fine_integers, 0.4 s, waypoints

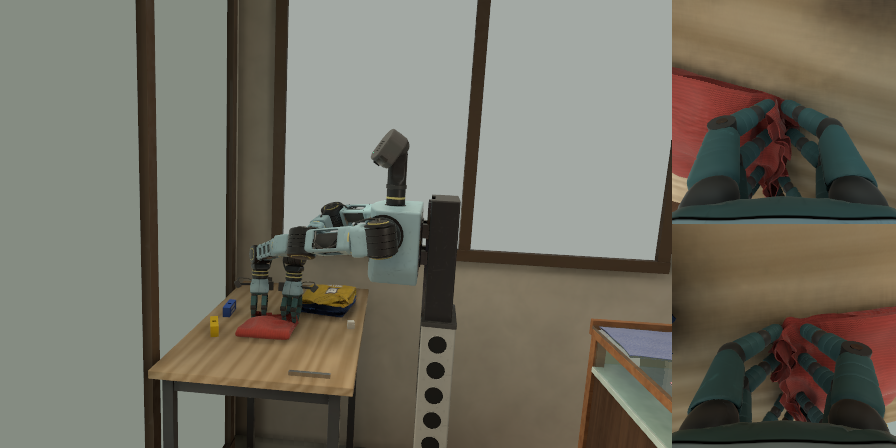R 403 -52 818, 0 14 -99, 0 99 14, 17, tips 18 -9 131, 19 24 131, -19 24 130, -19 -11 131. L 519 -40 818, -4 15 -99, 26 -95 -15, 5, tips 18 4 132, 19 -17 132, -19 -18 131, -19 10 131. Base. Camera -72 1660 1450, 18 -97 -16, -98 -19 4
40336,-5224,81779,35,31315,2261,1682,1832,-873,13122,1857,2429,13080,-1857,2367,13032,-1857,-1076,13107,51923,-4013,81798,-29626,-3908,290,459,1821,428,13197,1857,-1651,13186,-1857,-1777,13106,-1857,1031,13150,0,0,0

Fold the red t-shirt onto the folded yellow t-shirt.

40307,-4815,81608,32,31253,2626,909,1831,-42,13133,1857,2452,13149,-1857,2512,13069,-1857,-317,13113,51808,-3668,81519,-29453,-3879,342,0,1823,104,13109,1857,-1393,13084,-1857,-1124,13106,-1857,257,13140,10,-1,-2
